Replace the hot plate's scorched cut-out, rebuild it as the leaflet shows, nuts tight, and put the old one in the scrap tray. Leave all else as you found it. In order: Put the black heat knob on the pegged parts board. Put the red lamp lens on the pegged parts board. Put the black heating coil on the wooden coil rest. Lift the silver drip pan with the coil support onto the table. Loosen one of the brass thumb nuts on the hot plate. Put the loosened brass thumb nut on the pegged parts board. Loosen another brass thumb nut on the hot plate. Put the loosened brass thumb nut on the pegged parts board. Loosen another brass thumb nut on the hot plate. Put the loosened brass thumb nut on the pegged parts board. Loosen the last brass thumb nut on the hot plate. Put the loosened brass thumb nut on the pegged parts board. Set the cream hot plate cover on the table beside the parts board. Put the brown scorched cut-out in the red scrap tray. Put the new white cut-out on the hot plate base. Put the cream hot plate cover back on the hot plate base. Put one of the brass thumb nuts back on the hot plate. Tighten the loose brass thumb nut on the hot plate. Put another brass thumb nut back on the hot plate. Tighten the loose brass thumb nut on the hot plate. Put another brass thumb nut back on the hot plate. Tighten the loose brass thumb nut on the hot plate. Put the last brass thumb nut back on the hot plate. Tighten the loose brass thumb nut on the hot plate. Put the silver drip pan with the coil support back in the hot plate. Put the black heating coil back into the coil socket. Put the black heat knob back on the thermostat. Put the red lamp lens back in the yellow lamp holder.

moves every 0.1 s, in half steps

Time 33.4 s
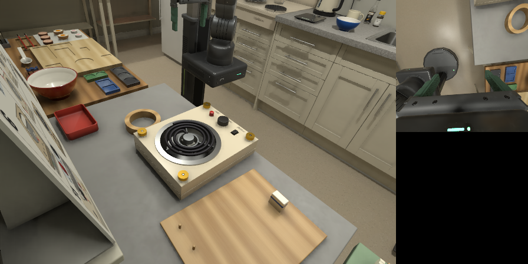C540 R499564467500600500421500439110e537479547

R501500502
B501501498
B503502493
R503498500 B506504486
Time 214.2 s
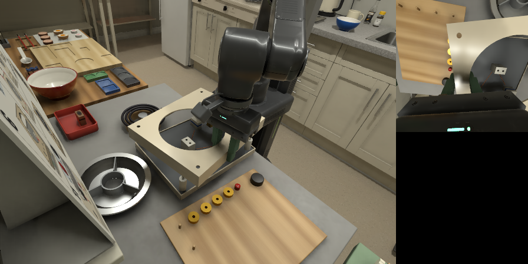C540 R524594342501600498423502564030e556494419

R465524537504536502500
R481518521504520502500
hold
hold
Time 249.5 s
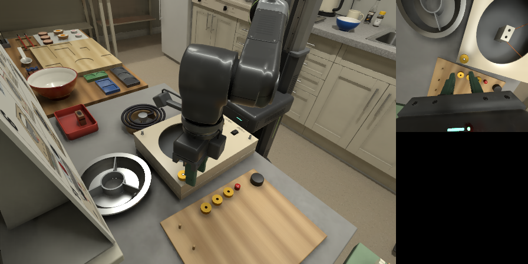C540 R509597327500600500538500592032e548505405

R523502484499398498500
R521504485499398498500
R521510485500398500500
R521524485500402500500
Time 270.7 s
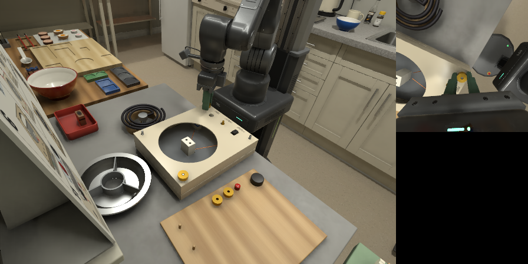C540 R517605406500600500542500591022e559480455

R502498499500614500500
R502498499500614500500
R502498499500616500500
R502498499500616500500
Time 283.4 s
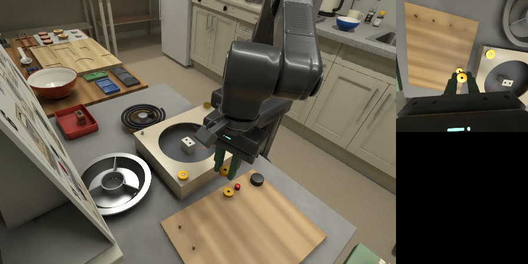C540 R524594331500600500415500552022e556499411

R526484550500386500500
R526494550500384500500
R528498549500384500500
R528498549500384500500
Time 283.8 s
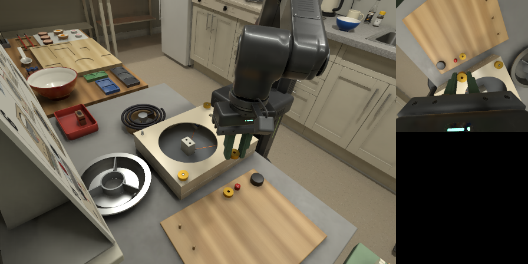C540 R530592341500600499405500469022e559493420

R526498550500384500500
R526498550500384500500
R526498550500384500500
R526498550500384500500
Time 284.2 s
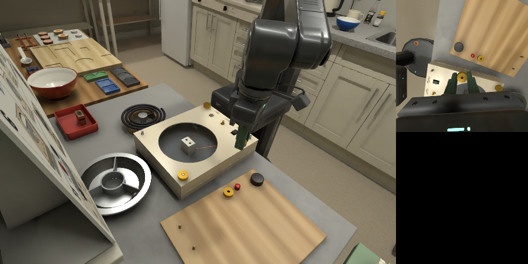C540 R536592351500600500462500408022e562488428

R526498550500384500500
R525498549498384501500
R525498549498384501500
R526498550500384500500
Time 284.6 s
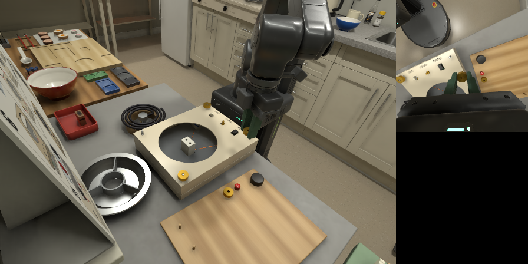C540 R541592360500600499536499407022e565485437

R526500548500386500500
R523514543500398500500
R518528536500418500500
R509522520500452500500
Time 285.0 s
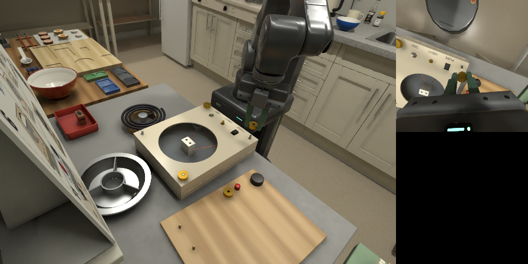C540 R546595370500600500594500466022e566483443

hold
hold
hold
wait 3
R500500500
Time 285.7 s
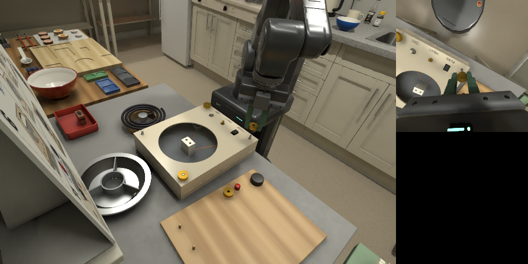C540 R547596371500600500596500472022e566483443

hold
hold
hold
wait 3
R500520503
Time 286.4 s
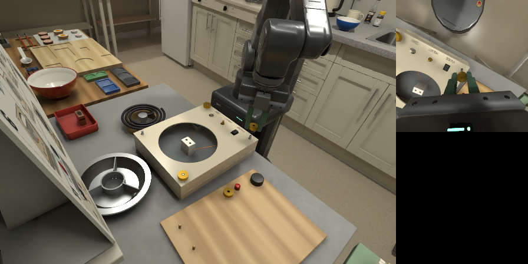C540 R547597371500600499596500472022e566483443

R500538503
R498536501
R500520503
R500508503
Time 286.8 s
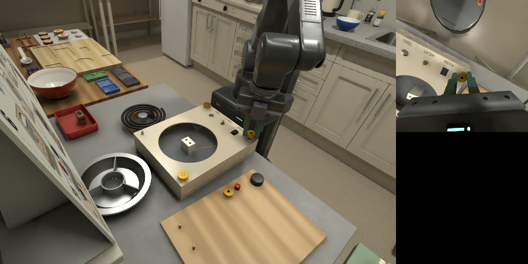C540 R547603371500600500596500472022e566484439

hold
hold
hold
R501504502
R501510502500508500500
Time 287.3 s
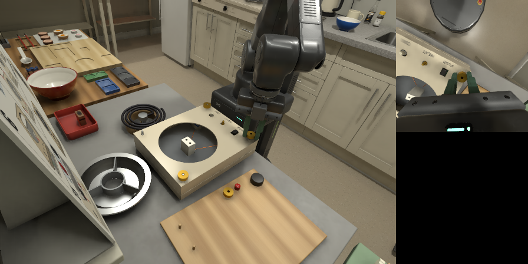C540 R547604371500600500596500472022e566484438

R498508501500548500500
R498502501500594500500
R498502501500616500500
R498502501500622500500
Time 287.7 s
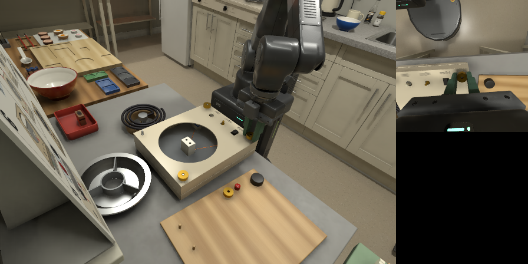C540 R547605371500600500557500418022e566484438

R498502501500622500500
R498502501500622500500
R498502501500622500500
R498502501500622500500
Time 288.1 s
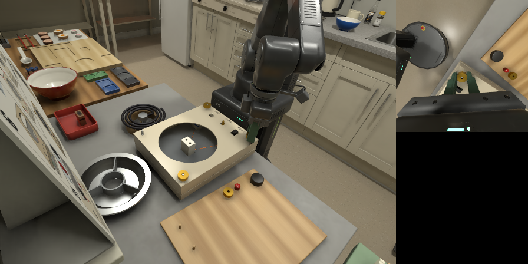C540 R547605371500600500471500404022e566485437

R498502501499622498500
R498502501499622498500
R500502503500620500500
R500502503500620500500
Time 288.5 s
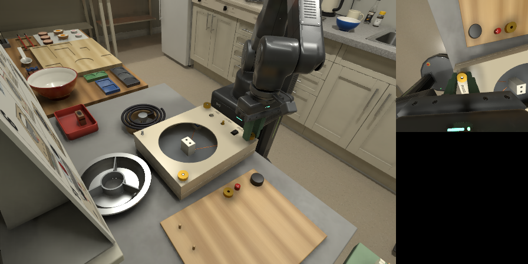C540 R547605371500600500407500462022e566485437

R500502503500622500500
R500502503500622500500
R500502503500622500500
R500502503500622500500
